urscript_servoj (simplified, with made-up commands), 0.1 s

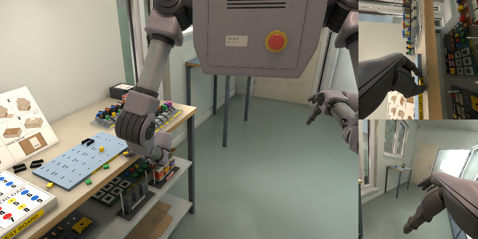R joints -46 11 139 17 -26 17, 316 -239 211, 45 38 -81, 89 -17 42, 96, tips 15 -12 123, 26 105 124, 5 106 125, -16 106 122, -40 102 103. L joints -37 12 83 -76 -58 74, 156 494 14, -24 75 -62, -88 -44 -20, 6, tips 14 -31 124, 22 -62 126, 5 -43 75, -11 -40 66, -27 -38 59. Torso joints 641. Base. Camera -742 -9 655, 86 25 -44, 27 -96 -3
right: servoj([-0.7988, 0.1996, 2.4202, 0.3005, -0.4523, 0.2968])
right: rq_move(0)
right: set_thumb([0.015, -0.012, 0.123])
right: set_index([0.026, 0.105, 0.124])
right: set_middle([0.005, 0.106, 0.125])
right: set_ring([-0.016, 0.106, 0.122])
right: set_little([-0.040, 0.102, 0.103])
left: servoj([-0.6515, 0.2049, 1.4475, -1.3314, -1.0182, 1.2930])
left: rq_move(238)
left: set_thumb([0.014, -0.031, 0.124])
left: set_index([0.022, -0.062, 0.126])
left: set_middle([0.005, -0.043, 0.075])
left: set_ring([-0.011, -0.040, 0.066])
left: set_little([-0.027, -0.038, 0.059])
set_torso([0.641])
set_base([0.000, 0.000, 0.0000])

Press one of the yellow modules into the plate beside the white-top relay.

right: servoj([-0.7988, 0.2003, 2.4204, 0.2996, -0.4523, 0.2982])
left: servoj([-0.6520, 0.2057, 1.4466, -1.3323, -1.0178, 1.2955])
left: rq_move(255)
left: set_thumb([0.016, -0.032, 0.124])
left: set_index([0.022, -0.060, 0.126])
left: set_little([-0.027, -0.038, 0.060])
